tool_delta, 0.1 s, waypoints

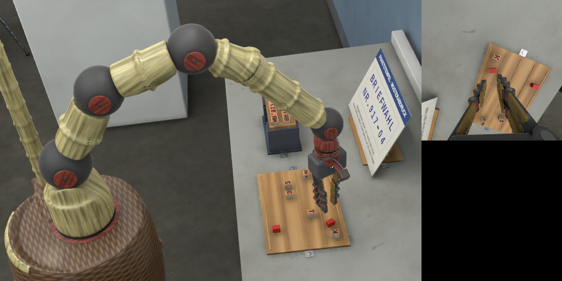R 158 1303 1236, 0 100 1, -90 0 -43, 26. Camera 1385, -8 64 76, 99 13 0

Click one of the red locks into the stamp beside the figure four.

R519504520500501496500
